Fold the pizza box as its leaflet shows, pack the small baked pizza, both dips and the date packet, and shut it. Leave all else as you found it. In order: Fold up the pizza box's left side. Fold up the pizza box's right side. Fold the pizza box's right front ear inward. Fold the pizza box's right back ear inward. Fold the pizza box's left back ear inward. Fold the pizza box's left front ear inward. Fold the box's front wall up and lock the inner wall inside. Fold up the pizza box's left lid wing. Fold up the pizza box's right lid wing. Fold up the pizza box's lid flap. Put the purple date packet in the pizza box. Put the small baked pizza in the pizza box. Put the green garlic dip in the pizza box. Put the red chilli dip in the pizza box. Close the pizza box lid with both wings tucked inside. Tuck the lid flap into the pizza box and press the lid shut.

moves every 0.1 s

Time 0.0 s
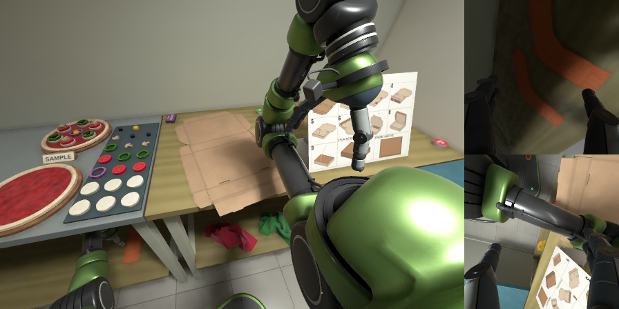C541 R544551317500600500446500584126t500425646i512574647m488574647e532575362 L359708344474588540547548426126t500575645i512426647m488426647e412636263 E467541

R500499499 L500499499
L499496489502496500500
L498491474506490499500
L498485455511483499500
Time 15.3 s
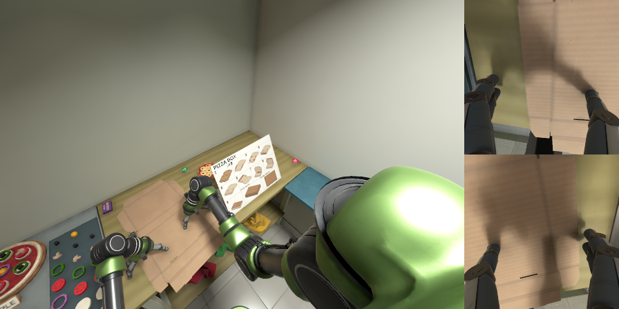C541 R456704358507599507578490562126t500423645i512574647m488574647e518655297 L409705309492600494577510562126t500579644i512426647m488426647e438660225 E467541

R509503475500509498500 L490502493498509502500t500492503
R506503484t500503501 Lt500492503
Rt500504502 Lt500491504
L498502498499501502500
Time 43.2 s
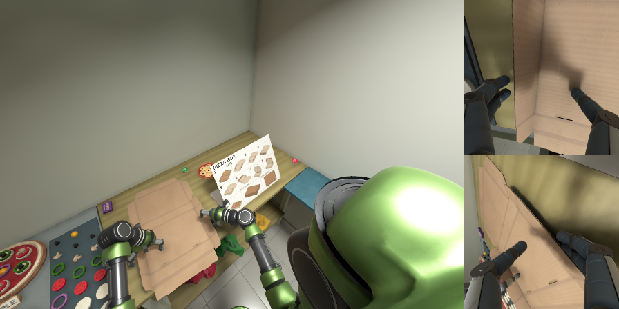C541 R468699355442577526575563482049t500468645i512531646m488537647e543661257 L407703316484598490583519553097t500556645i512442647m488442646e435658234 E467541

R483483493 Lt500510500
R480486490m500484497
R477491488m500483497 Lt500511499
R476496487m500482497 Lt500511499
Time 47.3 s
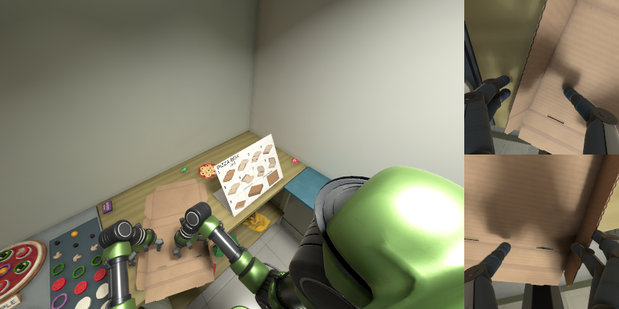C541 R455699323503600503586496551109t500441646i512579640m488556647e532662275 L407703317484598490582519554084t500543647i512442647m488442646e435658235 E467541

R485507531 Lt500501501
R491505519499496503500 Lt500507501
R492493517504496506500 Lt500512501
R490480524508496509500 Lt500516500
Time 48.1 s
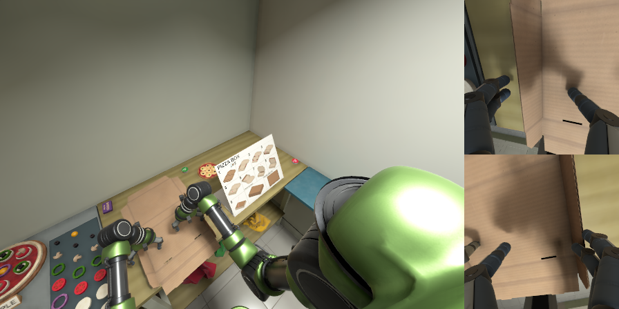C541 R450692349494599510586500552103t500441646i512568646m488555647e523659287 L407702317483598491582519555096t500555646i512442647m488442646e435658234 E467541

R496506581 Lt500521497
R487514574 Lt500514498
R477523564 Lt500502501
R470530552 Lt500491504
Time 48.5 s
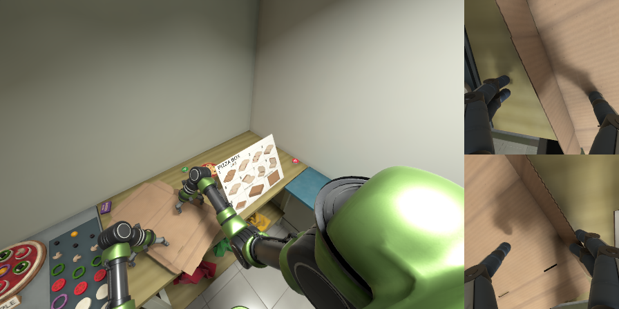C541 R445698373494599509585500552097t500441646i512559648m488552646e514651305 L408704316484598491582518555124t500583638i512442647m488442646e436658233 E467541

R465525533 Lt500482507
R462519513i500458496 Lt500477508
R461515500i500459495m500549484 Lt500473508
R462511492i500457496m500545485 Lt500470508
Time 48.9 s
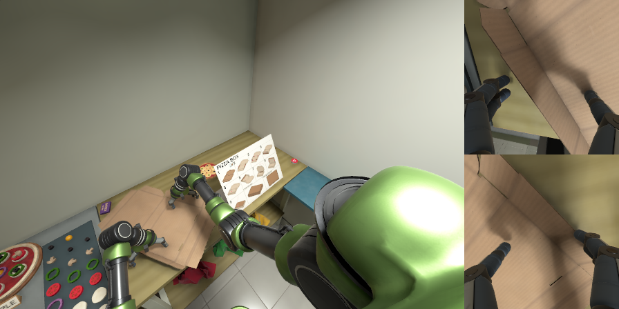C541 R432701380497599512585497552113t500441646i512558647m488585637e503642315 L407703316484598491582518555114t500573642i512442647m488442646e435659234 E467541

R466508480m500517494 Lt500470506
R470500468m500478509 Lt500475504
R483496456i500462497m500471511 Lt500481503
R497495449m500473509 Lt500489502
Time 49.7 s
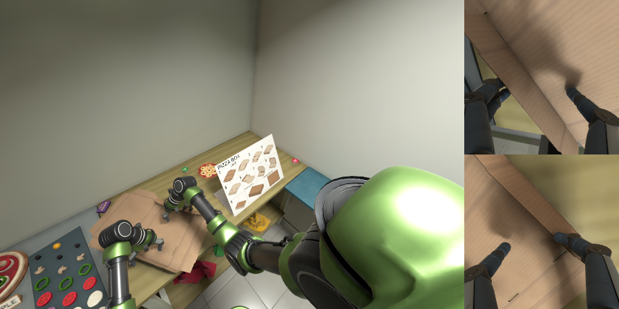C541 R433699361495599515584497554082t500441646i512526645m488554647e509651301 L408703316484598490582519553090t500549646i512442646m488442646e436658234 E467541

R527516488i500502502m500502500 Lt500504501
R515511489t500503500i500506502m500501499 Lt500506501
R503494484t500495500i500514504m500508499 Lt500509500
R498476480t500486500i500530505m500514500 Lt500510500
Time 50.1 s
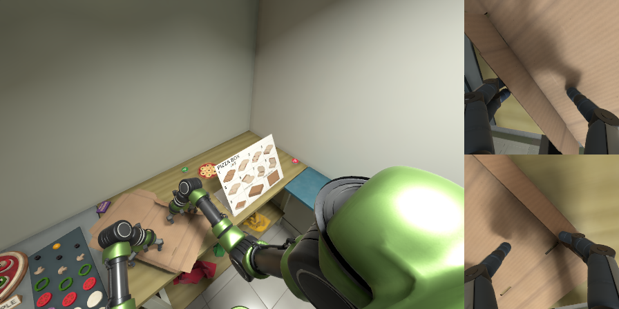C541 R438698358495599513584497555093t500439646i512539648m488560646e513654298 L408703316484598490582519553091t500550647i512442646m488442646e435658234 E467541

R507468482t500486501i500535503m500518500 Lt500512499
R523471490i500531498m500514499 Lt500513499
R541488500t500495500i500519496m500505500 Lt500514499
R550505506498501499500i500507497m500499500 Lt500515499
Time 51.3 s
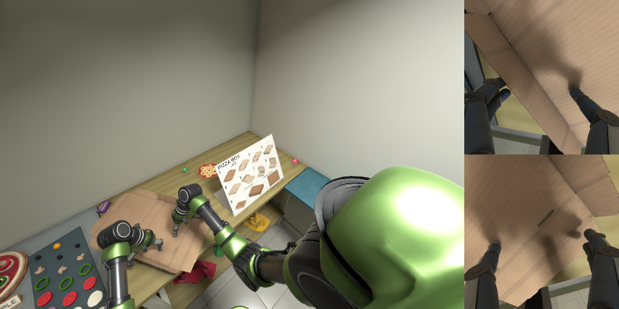C541 R448703348511599507583486554126t500425645i512574647m488574646e517656293 L407703316484598490582519553096t500555646i512442646m488442646e436658235 E467541

R502509498505500492500 Lt500522495
R505510498505500491500 Lt500523495
R505511498504500493500 Lt500524495
Rt500503501 Lt500524494
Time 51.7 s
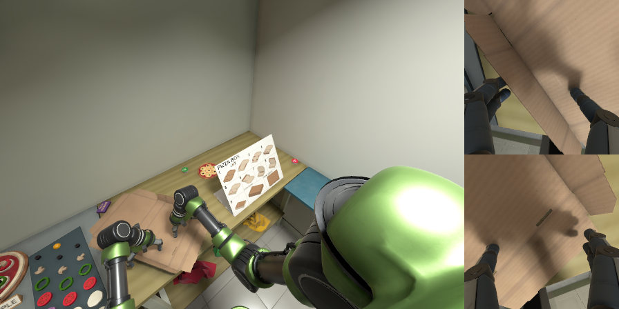C541 R447703348516598512583480552126t500422644i512574647m488574646e515656293 L407703316483598490582519554096t500555646i512442646m488442646e435658235 E467541

Rt500504502 Lt500525494
R504513499
Rt500504502 Lt500526493
Rt500505503
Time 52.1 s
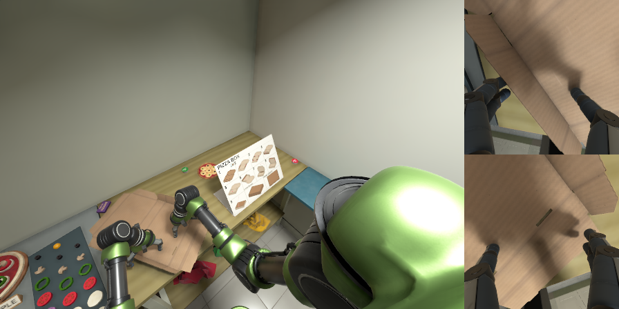C541 R448703348515598511583482552126t500422644i512574647m488574646e516657293 L407703316483598490582519554099t500558646i512442646m488442646e435658235 E467541

R504509499502499493500 L504512499t500527493
R504502499t500506503 L502505498t500523493
R502492500t500512501i500492500m500491500 L501498497t500517494
R500480503t500515501i500488500m500487500 L500492497t500494502i500503500m500503500
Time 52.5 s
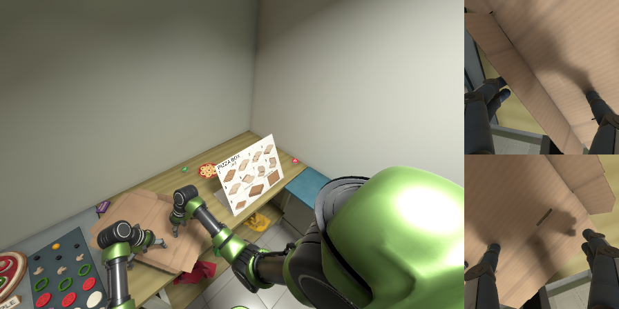C541 R449701347518598511583479552124t500428646i512569647m488569647e516656291 L407703314482598488582521553121t500580640i512442646m488442646e437658233 E467541

R497472513500499499500i500489500m500488500 L496489498500500501500t500475507i500509501m500509501
R492471528496499506500t500508500m500499500 L491491499505500495500t500465507i500515501m500515501
R490476542493499511500t500506501i500496501m500495501 L486496501508500489500t500469503i500516501m500515501
R488480551491498514500t500502500i500498500m500497500 L483501503510499486500t500502499i500492499m500492499
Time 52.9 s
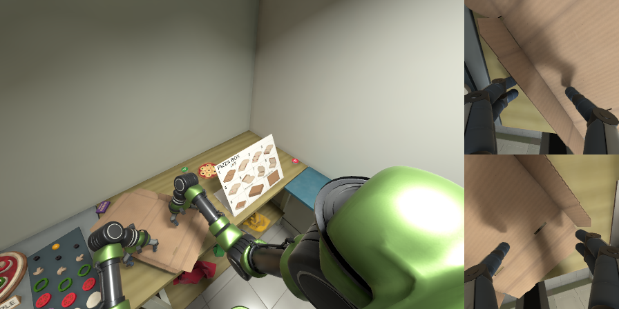C541 R445692357511599507583487554104t500440646i512560647m488561647e512653298 L404700314489599493583513554071t500544647i512456648m488456647e435658233 E467541

R486489552492499513500t500505501i500496501m500495501 L485504504508499487500m500487499
R483502549t500516501i500488501m500489501 L491506503
R481517538498500504500t500499500i500501500m500500499 L497506502502500497500
R480528523t500507500i500495500m500493500 Li500498500
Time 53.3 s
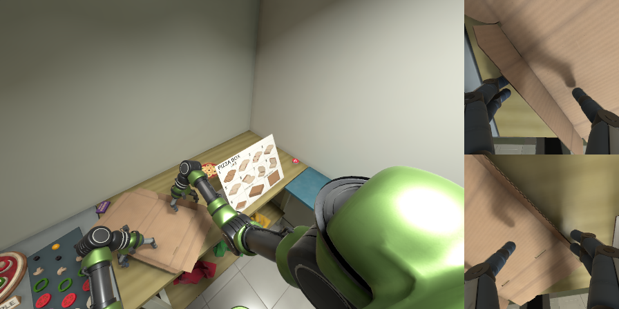C541 R439694372502600500583498555091t500446647i512555648m488555647e507645311 L401702315498600499583502555099t500559646i512442646m488443646e432658232 E467541

R483530508t500492498i500505498m500504499 L502501500
R489525496 L502500502
R496516490i500504499 L501500504
R504508488 L500500505
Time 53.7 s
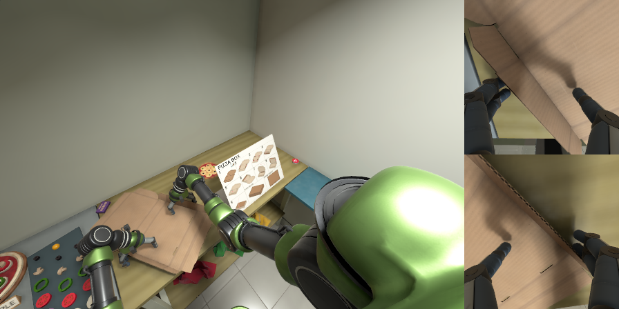C541 R436702372502600501583498555099t500441645i512558647m488557647e504642314 L402702316498600499583502555100t500559646i512442647m488442646e432658233 E467541

R511503486m500501500 L498500506
R517501483 L497500508
R522500481 L496500510
R525500478 L496499512
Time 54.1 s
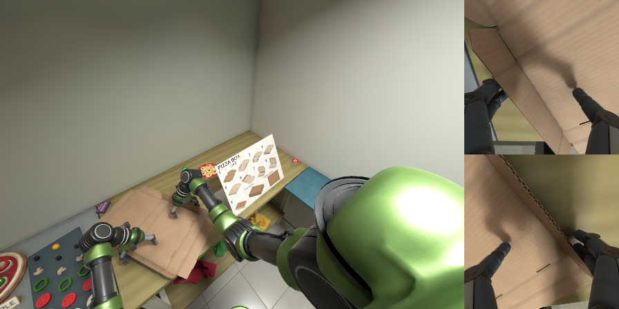C541 R441702366501600501583498555100t500441645i512558647m488558647e508647308 L400702319498600499583502555100t500559646i512441647m488442646e431657236 E467541

R526500475 L496499513i500501500
R526500472 L497499514
R525499471 L498499514
R524500470 L499500514
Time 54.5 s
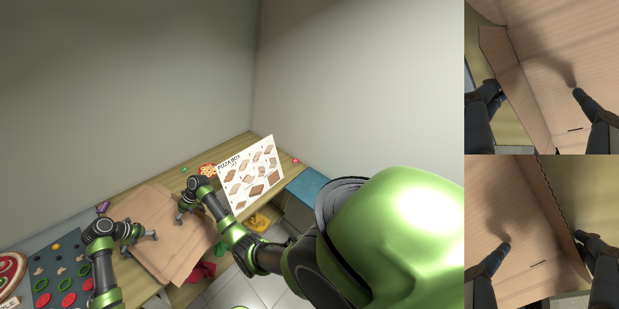C541 R450702357501600501583498555100t500441645i512558647m488558647e516654299 L399702324498600498583502555100t500559646i512442646m488442646e429655240 E467541

R522500469 L500500514
R521500468 L500500514
R519500467 L501499514
R518500466 L502499514
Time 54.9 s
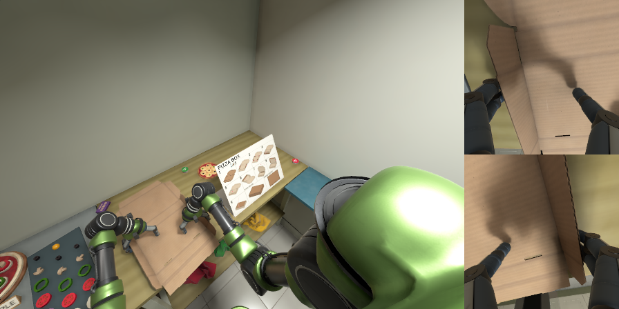C541 R456702347501600501583498555100t500441645i512558647m488558647e523658289 L399702330498600499583502555100t500559646i512442646m488442646e427653244 E467541

R516500467 L503499513
R514499469 L504499512
R512499473 L504500510
R509499478 L503500507
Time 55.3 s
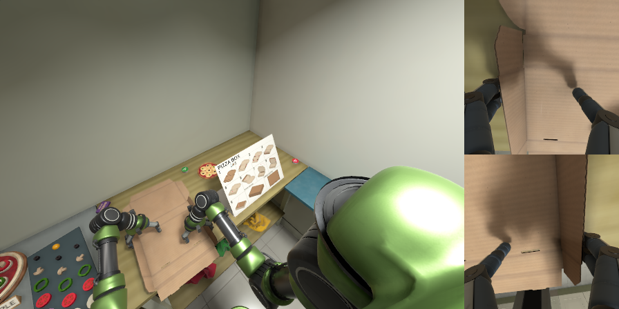C541 R461702337501600501583498555100t500441645i512558647m488558647e529661281 L400702334498600499583502555100t500559646i512442646m488442646e426651248 E467541

R506500484 L502499505
hold
hold
hold
hold
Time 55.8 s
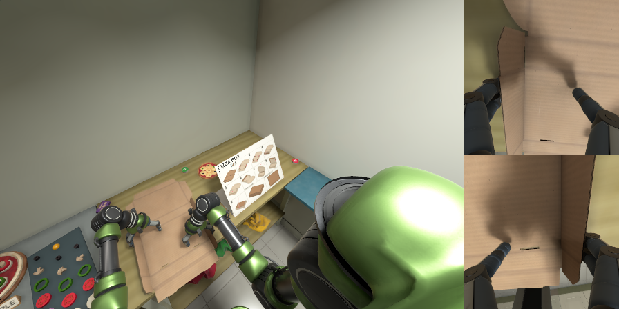C541 R462702334501600501583498555100t500441645i512558647m488558647e531661278 L400702335498600499583502555100t500559646i512442646m488442646e426650249 E467541

hold
hold
R501499498 L501499498
hold
hold
L501499499
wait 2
R504500496 L503498492t500508500i500492500m500491500
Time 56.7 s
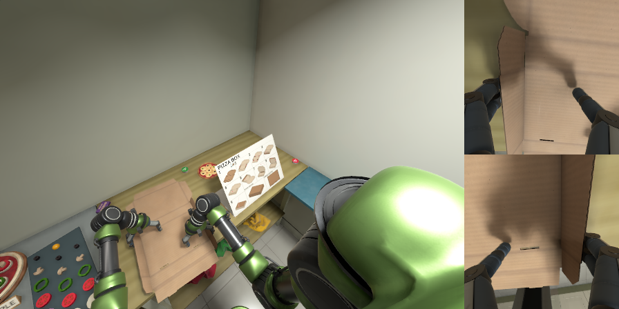C541 R462702333501600501583498555100t500441645i512558647m488558647e532661278 L400702335498600499583502555100t500559646i512442646m488442646e426651249 E467541

R508500492 L506497485t500514501i500488501m500481500
R511500490 L508497479t500512501m500485500
R512499489 L508497477t500509500i500491500
R513499489 L508497477t500504499
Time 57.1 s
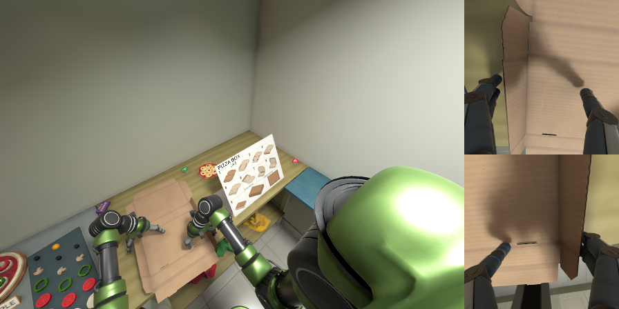C541 R465702331501600501583498555100t500441645i512558647m488558647e534662275 L402701329498600499583502555126t500573646i512429647m488425646e429654243 E467541

R513500489 L508497478m500501500
R512500489 L508497478
R511500489 L509497480
R508499492 L515500489498501503500
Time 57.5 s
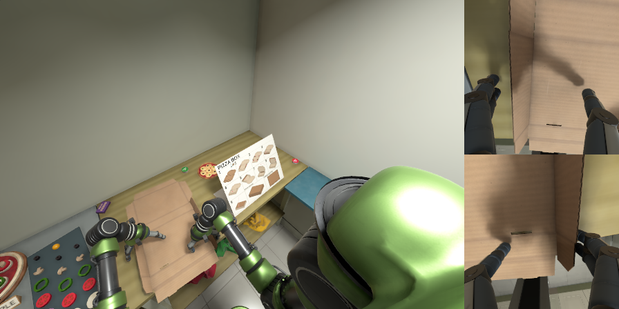C541 R469703327501600501583498555100t500441645i512558647m488558647e537662271 L405701322498600499583502555126t500575646i512426647m488426647e432656237 E467541

R505499495 L522504500496501506500
R506500492 L526506509496500507500
R508501488 L524506512496500506500
R508501489 L516505508496500506500
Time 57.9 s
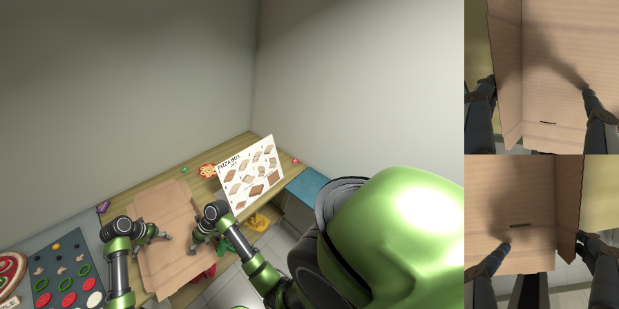C541 R471703325501600501583498555100t500441645i512558647m488558647e540662268 L412702323491599495583510555126t500575646i512426647m488426646e435657237 E467541

R505500492 L509505502496500506500
R502500493 L504507497495500508500
R501500490 L502509494494500509500
R499502487i500499500 L501510493t500499500
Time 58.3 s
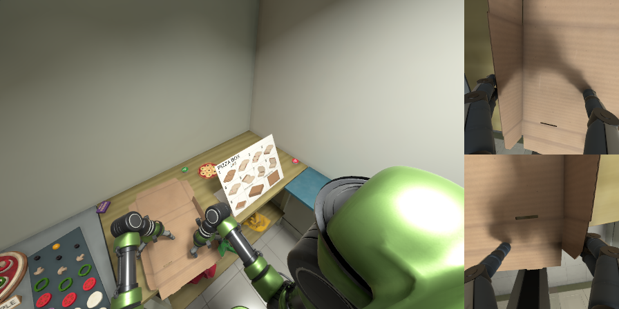C541 R472703322501600501583498555100t500441645i512559647m488558647e541662267 L414703325484598490582519554126t500577645i512425647m488426646e436657240 E467541

R495502485 Lt500498501
R488501483 Lt500496502
R482500481 L502512495
R480498483i500498500 Lt500495502
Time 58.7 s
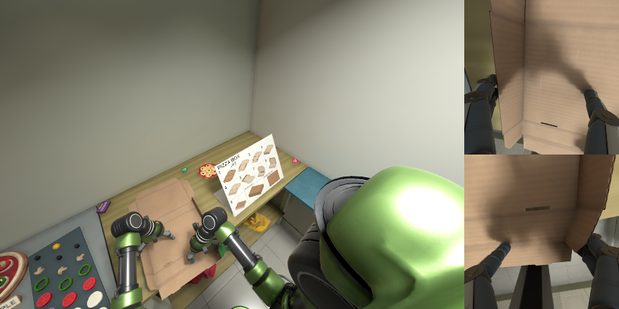C541 R469703317502600501583498555100t500441645i512559646m488558647e542662266 L414703324484598491582519555126t500578644i512426647m488426646e436657239 E467541

R481497488 Lt500495502
R486496494i500497500 Lt500494502
Lt500494503
R498499499
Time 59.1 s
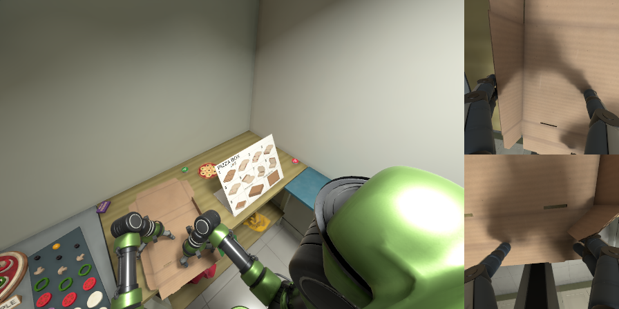C541 R464702314502600501584498555100t500441645i512558646m488558647e541662267 L414703325484598491582518555126t500577644i512426647m488426646e436657239 E467541

Lt500493503
Ri500498501 Lt500493503
hold
R499499501i500499501 Lt500493503i500501500
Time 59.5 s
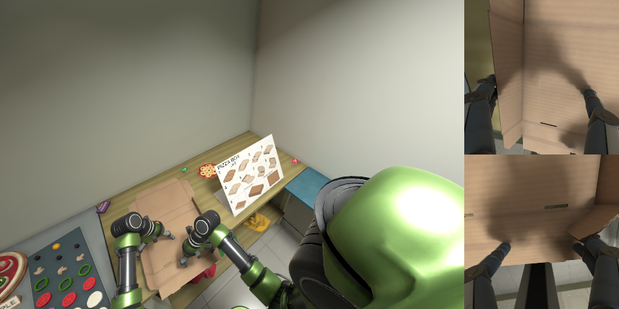C541 R464703314501600501584498555100t500441645i512557647m488558647e541662267 L414703325484598491582518555126t500577645i512425647m488426646e436657239 E467541

R495498504 L501513495t500492504m500501501
R490495508 L501514494
R485492516 Li500501500
R481491524 Lt500491503
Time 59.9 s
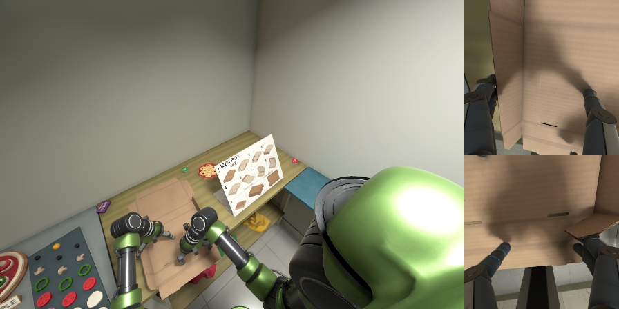C541 R460701318501600501584498555099t500441645i512557647m488558647e538662270 L414703325485598492582517555126t500577645i512426646m488425647e436657239 E467541

R482495534 L501514495
R485500540
R491502531 Lt500490504m500502501
R495499519501499501500i500501499 Lt500490504
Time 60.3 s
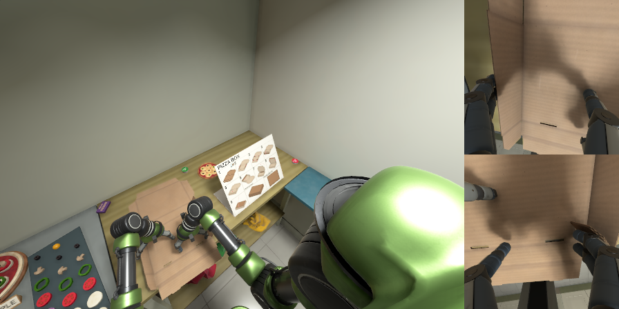C541 R455701329501600501584499555099t500441645i512557647m488558647e530661278 L414703325485599492582517555126t500577645i512426646m488425647e436657239 E467541

R495487515506500504500 Li500501501m500503501
R491473522511500507500 Lt500489504
R490469539510500506500
R492473556i500502500
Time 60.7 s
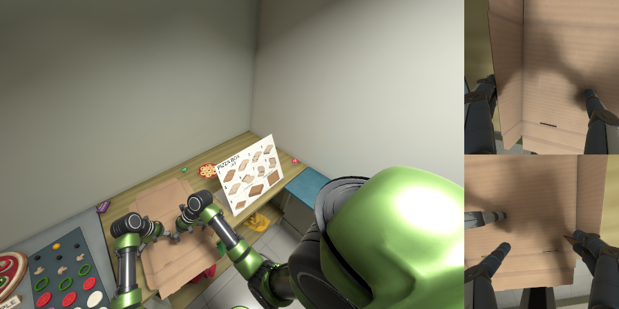C541 R452693338495599510583498555099t500441645i512557646m488558647e528661281 L414703325485598492582517555126t500576645i512425646m488426647e436657240 E467541

R497487570i500501500 Li500502501
R499499577 Lt500488505
R492510575
R482517569 Lm500503501
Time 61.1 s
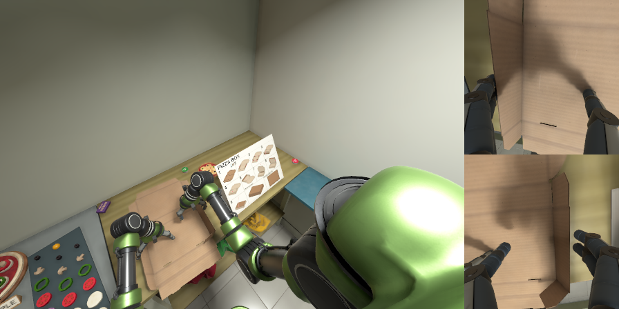C541 R450693363495599510583499555100t500441645i512558646m488558647e519656297 L414703325485599492582517555126t500576645i512425647m488426647e436657239 E467541

R473526560
R468533550 L500514494t500488504m500503500
R466528532
R465518515 Lt500487504
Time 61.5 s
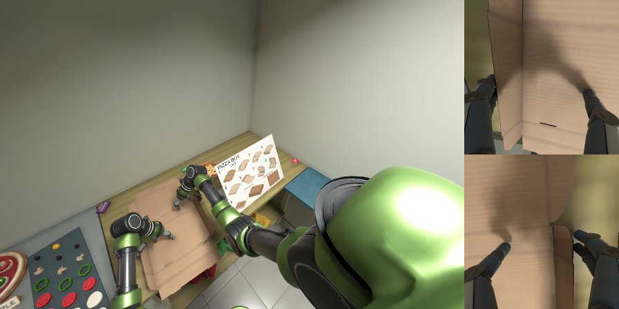C541 R440702379495599510583498555100t500441645i512558646m488558647e509646312 L414703324485599492582517555126t500576645i512426647m488427646e436657239 E467541

R466508500
R467502491 Lt500487505
R471497482 Li500502500m500501501
R476494474
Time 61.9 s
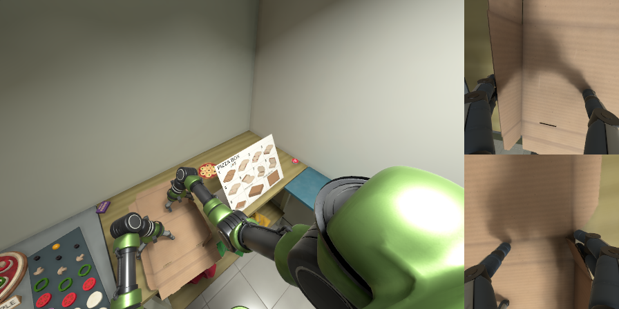C541 R429703376495599511583498555101t500441645i512558646m488559647e502642314 L414703324485599492582517555126t500576645i512426647m488427646e436657239 E467541

R489491466m500498500 Li500502500
R502490459 Lm500501501
R519494460
R531500465m500498500
